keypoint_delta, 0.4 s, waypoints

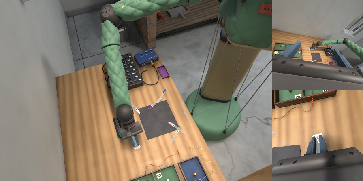R -81 1051 342, 20 84 -50, -93 0 -38, 12. L 381 464 179, -93 32 18, 9 -29 95, 110. Camera 1896, -6 83 55, 100 8 0

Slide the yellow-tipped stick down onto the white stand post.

R499501500515500504489500494 L500500500500500500500500500
